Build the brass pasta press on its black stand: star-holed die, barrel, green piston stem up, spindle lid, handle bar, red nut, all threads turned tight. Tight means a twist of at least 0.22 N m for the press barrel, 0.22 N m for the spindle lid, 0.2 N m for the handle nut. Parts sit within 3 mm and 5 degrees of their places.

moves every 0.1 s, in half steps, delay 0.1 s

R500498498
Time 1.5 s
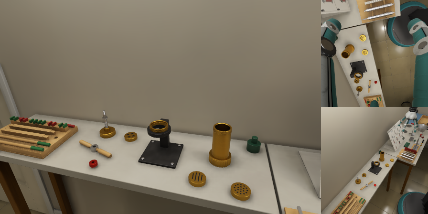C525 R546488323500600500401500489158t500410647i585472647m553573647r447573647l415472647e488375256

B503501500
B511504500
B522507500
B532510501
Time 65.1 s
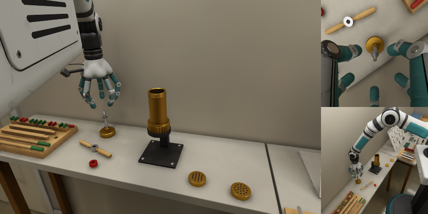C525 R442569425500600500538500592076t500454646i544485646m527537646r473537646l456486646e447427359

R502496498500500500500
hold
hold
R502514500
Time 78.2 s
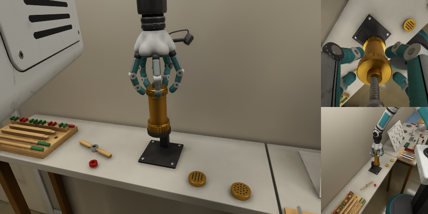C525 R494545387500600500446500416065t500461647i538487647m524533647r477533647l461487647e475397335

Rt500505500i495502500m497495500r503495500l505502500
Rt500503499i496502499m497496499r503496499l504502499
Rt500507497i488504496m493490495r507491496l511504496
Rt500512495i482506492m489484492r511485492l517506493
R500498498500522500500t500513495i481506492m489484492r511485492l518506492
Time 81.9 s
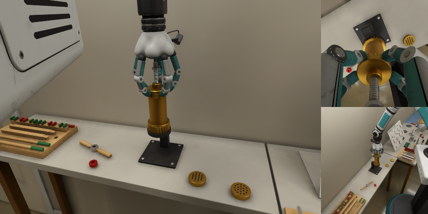C525 R494546387500600500486500401053t500466646i532489646m520528646r479528646l467489646e475397336

Rt500512495i482504492m490486493r511487493
Rt500506498i491502497m495493497r505493497l508502497
R500498498500498500500t500499500i500500501m500499500r500499500l500500501
R500498498500492500500i501500500m500501500r499500500l499500500
R500498498500480500500r500501500
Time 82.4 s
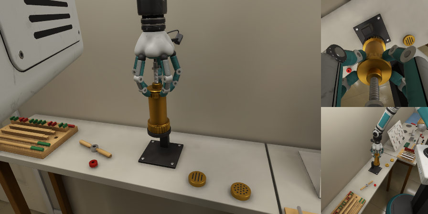C525 R494546387500600500487500401054t500465647i533489647m520528647r479528647l466488646e475397336

R500498498500452500500t500499500m500500499r500501500l499500500
R500498498500424500500i501499500m501500500r500501500l499500500
R502498498500406500500t500495500i505498500m504504500r497504500l495499500
R502498498500398500500t500493500i508497500m506506500r496506500l493498500
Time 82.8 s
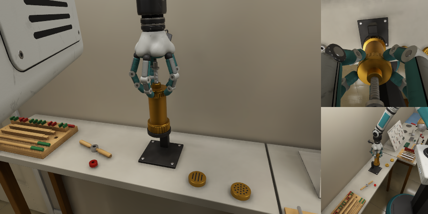C525 R494546387500600500531500405058t500463647i535489647m521530647r478530647l465488647e475397336

R500498498500396502500m505505500r497505500l495499500
R500498498500396502500t500497500i503499500m502502500
R502498498500398500500l499500500
R502498498500398500500
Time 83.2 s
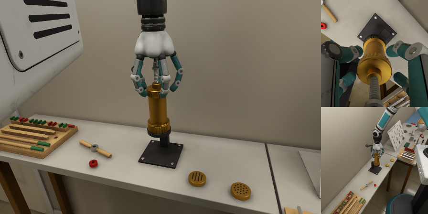C525 R494545387500600500590500456071t500456647i542486647m526535647r474535647l459487647e475397336

R500500498500396500500
R500500498500396500500
R500498498500396500500
R500498498500396500500
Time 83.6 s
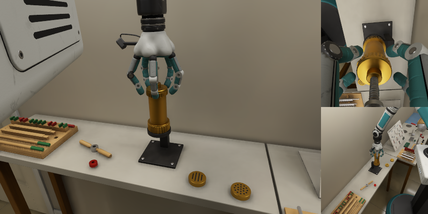C525 R494546387500600500594500533071t500456647i542487647m526535647r474535647l459487647e475397336

R500498498500396500500
R502498498500396502500
R502498498500396502500
R500498498500396500500
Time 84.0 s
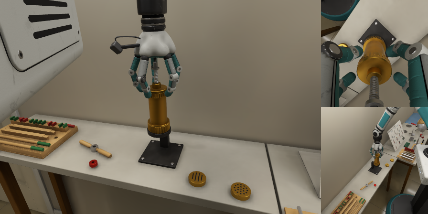C525 R494546387500600500551500586071t500456647i542487647m526535647r474535647l459487647e475397336

R500498498500396500500
R500498498500398500500
R500500498500398500500
R500500498500396500500
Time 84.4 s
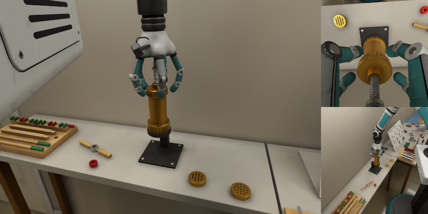C525 R494545387500600500465500594071t500456647i542487647m526535647r474535647l459487647e475397336

R502498498500396500500
R502498498500396500500
R500498498502396500500
R500498498502396500500
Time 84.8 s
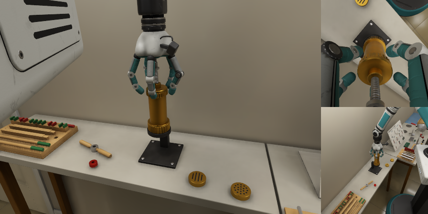C525 R494546387500600499413500549071t500456647i542487647m526535647r474535647l459487647e475397336

R500498498500398500500
R500498498500398500500
R500498498500396500500
R501498496500396500500
